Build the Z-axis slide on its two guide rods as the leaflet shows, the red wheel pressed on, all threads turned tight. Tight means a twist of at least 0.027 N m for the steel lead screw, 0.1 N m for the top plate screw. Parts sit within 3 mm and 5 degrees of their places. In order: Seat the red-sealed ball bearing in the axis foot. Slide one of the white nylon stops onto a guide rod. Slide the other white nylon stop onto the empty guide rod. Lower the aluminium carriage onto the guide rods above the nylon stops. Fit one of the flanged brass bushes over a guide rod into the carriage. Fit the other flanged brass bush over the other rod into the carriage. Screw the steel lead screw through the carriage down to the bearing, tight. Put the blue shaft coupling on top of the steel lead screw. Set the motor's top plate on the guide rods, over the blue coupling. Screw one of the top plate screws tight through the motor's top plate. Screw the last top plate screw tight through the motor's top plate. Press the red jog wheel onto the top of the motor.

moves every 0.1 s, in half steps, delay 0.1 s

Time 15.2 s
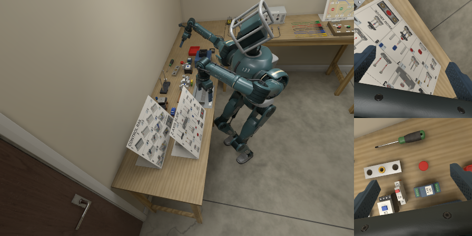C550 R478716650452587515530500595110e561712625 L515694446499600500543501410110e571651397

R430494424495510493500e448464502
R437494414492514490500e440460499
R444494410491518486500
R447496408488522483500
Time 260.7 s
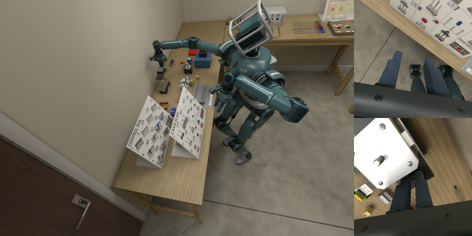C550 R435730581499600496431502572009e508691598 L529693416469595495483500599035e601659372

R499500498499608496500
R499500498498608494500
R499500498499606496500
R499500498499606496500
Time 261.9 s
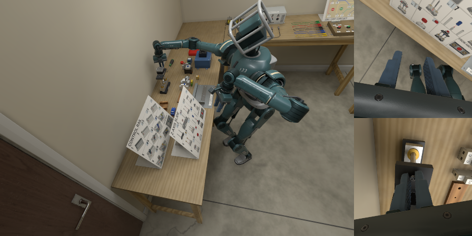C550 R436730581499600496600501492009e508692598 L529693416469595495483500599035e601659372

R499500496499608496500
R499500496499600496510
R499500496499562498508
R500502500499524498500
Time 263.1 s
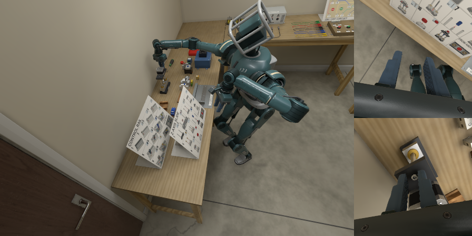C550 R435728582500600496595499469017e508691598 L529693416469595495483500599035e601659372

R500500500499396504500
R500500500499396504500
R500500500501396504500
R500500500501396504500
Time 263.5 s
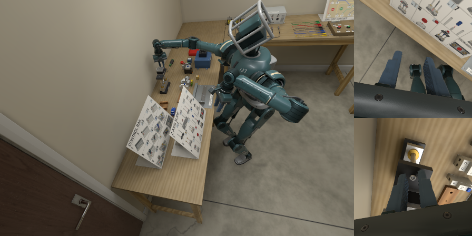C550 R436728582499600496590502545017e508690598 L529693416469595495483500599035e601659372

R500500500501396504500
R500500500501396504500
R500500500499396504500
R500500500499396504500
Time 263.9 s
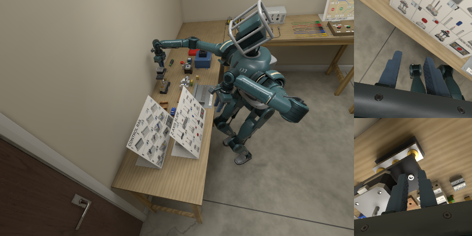C550 R436728582499600497533503595017e508690598 L529693416469595495483500599035e601659372

R500500500501396504500
R500500500501396504500
R500500500501394504500
R500500500501396504500
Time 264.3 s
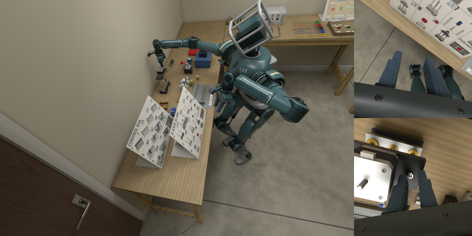C550 R436728582499600496457503590017e508690598 L529693416469595495483500599035e601659372

R500500500501396502500
R500498500501396502500
R500500500499396504500
R500500500499394504500
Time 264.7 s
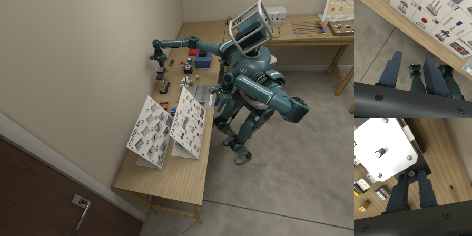C550 R436728582500600496406501534017e508690598 L529693416469595495483500599035e601659372

R500500500501394504500
R500500500501404504500e502492501
R500500500501440502500
R500500500500478500500
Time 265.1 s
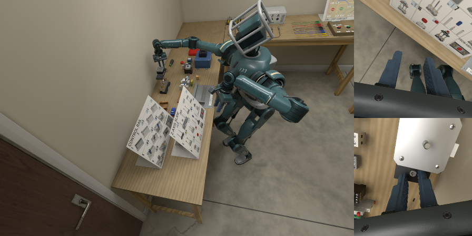C550 R436728582499600496407498463017e508689598 L529693416469595495483500599035e601659372

hold
hold
R499508496
R500514492500500500483
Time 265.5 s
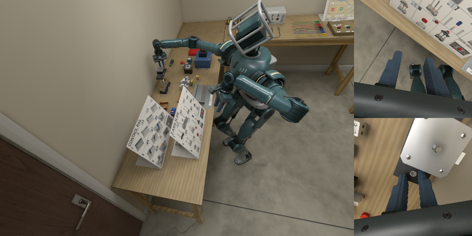C550 R436728582499600496409498460017e508689598 L529693416469595495483500599035e601659372

R500510492
hold
R499502498
R499502498500508500500
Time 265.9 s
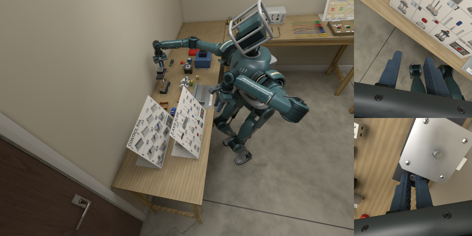C550 R436730581499600496409498459009e508690598 L529693416469595495483500599035e601659372

R499502498499544498500
R499502498499584496500
R499502498499604496500
R499502498499608496500
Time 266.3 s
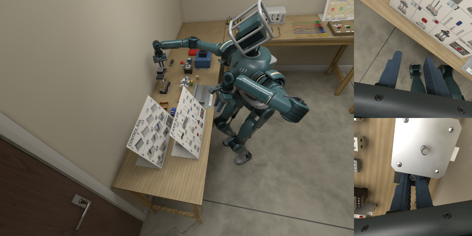C550 R436730581500600496400500500009e508690598 L529693416469595495483500599035e601659372

R499502498499608496500
R499502498499608496500
R499502498499610496500
R499502498499610496500
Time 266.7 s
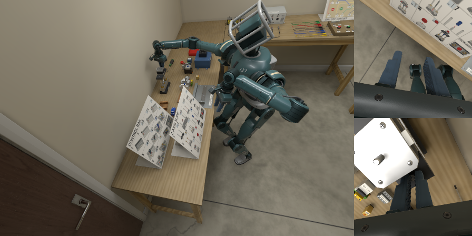C550 R436730581499600496430502572009e508691598 L529693416469595495483500599035e601659372

R499502498499608496500
R498502499499608496500
R498502499499608496500
R498502499499608496500
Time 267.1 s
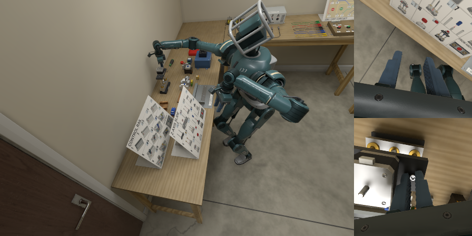C550 R436730581500600496503504600009e508691598 L529693416469595495483500599035e601659372

R498502499499610496500e501496502
R498502499501608496500 Le498504499
R499502498501608496500
R499502498499608496500
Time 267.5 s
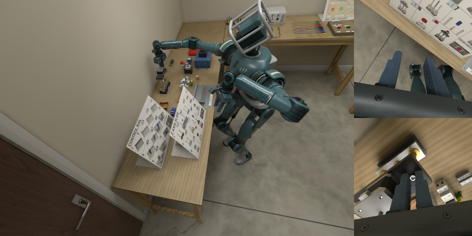C550 R436730581500600496574503567009e508691598 L529693416469595495483500599035e601660372

R499502498499608496500
R499502498499610496500
R499502498501608496500e501496502
R499502498499608496500
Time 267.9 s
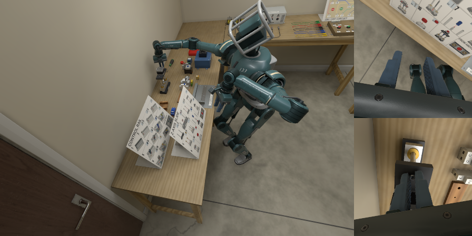C550 R436730581499600496600501492009e508691598 L529693416469595495483500599035e601659372

R500502500499608496500
R500502500499600496510
R499502498499562496508
R500500500499524498500
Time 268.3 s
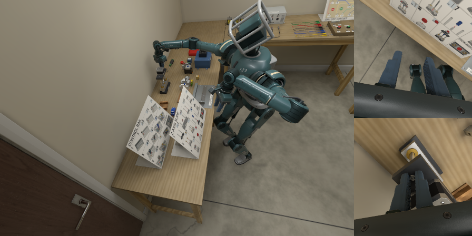C550 R435730581499600497569498427018e508692598 L529693416469595495483500599035e601659372

hold
R501498502500498500500
R500494506500484500500
R500488508500466500500
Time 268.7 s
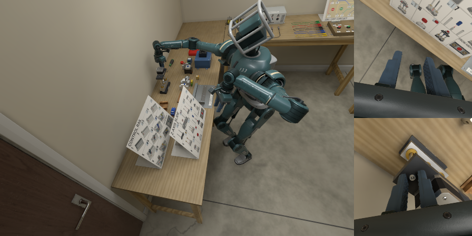C550 R435730581499600496566498425017e508691598 L529693416469595495483500599035e601659372

R502490506501436502500
R501496502499410504500
R501500502499398504500
R498500501501396504500
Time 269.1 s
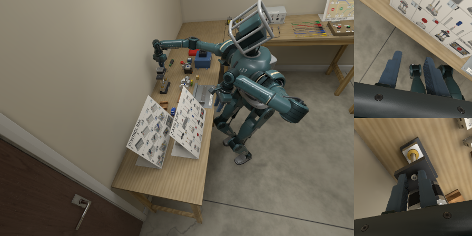C550 R436728582499600496595499469017e508691598 L529693416469595495483500599035e601659372

R498500501501396504500
R500500500501396504500
R500500500501396504500
R500500500499394504500
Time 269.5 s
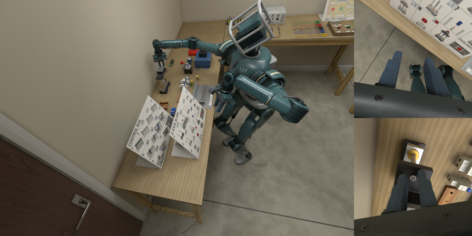C550 R436728582499600497590502544017e508691598 L529693416469595495483500599035e601659372

R500500500499396504500
R500500500501396504500
R500500500501396504500
R500500500501396504500
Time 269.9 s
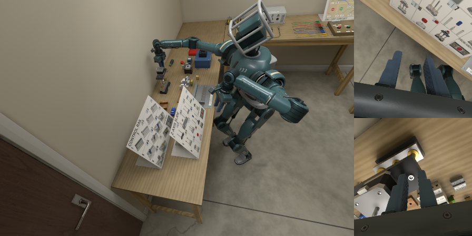C550 R435728582499600496532504595017e508690598 L529693416469595495483500599035e601659372

R500500500501396504500
R500500500501396504500
R500500500501394502500
R500500500501396502500
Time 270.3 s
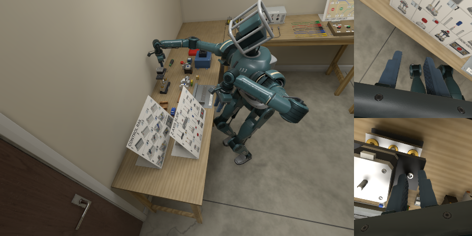C550 R435728582499600497457503590017e508690598 L529693416469595495483500599035e601659372

R500500500499396504500
R500500500499396504500
R500500500501396504500
R500500500501396504500e502492499
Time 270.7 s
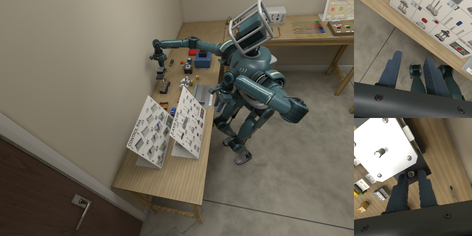C550 R435728582499600496406501534017e508690598 L529693416469595495483500599035e601659372

R500500500501394504500
R501498502499402502500
R500500500501438502500
hold
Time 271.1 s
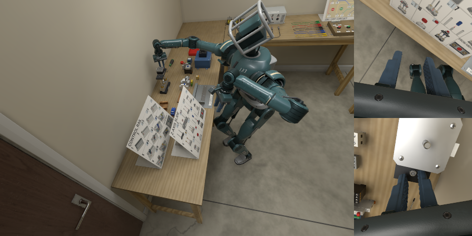C550 R436728582500600496407498463017e508689598 L529693416469595495483500599035e601660372

hold
hold
R500506494
R499512490500500500483
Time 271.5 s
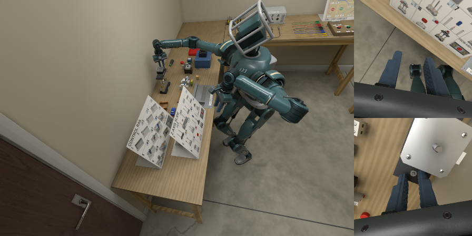C550 R436729582499600497409498460017e508689598 L529693416469595495483500599035e601660372

R500510492
hold
hold
R499502498498508499500
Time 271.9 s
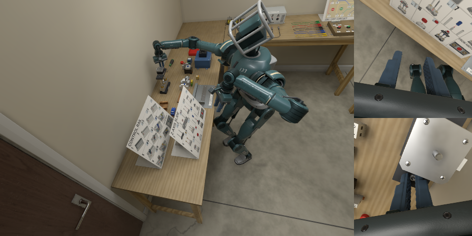C550 R436730581499600497409498460009e508690598 L529693416469595495483500599035e601660372

R499502498499544498500
R499502498499584498500
R499502498499602496500
R499502498499608496500
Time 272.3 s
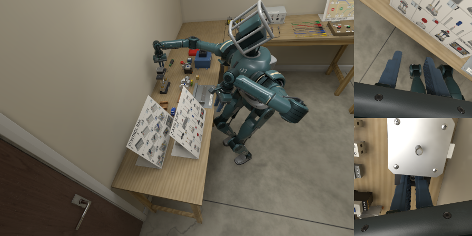C550 R436730581499600496400500510009e508690598 L529693416469595495483500599035e601660372

R499502498499608496500
R499502498499608496500
R499502498499608496500
R499502498499608496500
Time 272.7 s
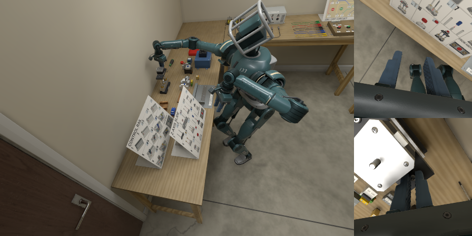C550 R436730581499600497438502579009e508691598 L529693416469595495483500599035e601660372

R499502498499608496500
R499502498499608496500e501496502
R499502498499608496500
R499502498499608496500
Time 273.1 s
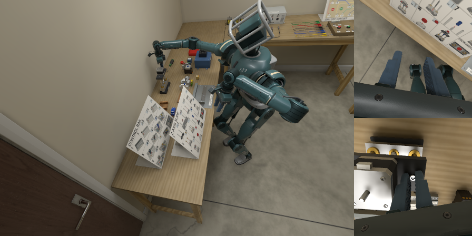C550 R436730581499600497514503599009e508690598 L529693416469595495483500599035e601659372

R499502498499608496500
R499502498499606496500
R499502498499608496500
R499502498499608496500
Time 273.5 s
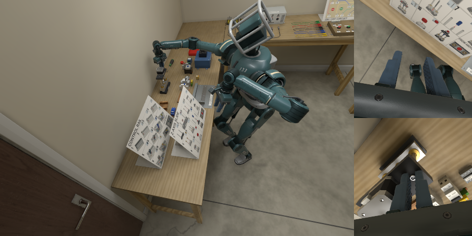C550 R436730581499600496581503559009e508691598 L529693416469595495483500599035e601659372

R499502498499608496500
R499502498499608496500
R499502498499608496500
R499502498499608496500
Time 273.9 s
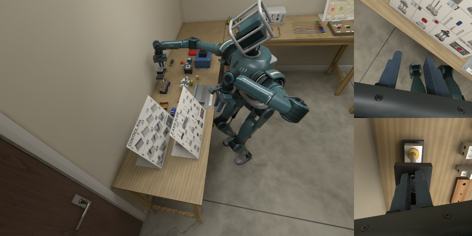C550 R436730581499600496598500482009e508692598 L529693416469595495483500599035e601659372

R499502498499606496500
R499502498499600496510e500496500 Le501500502
R499502498499564496508
hold
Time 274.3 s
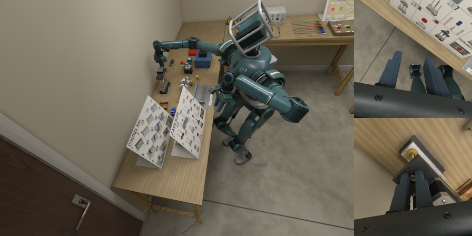C550 R435730581499600497566498425017e508691598 L529693416469595495483500599035e601659372

hold
R501498502500498500500
R502492506500486500500
R501486510501466502500
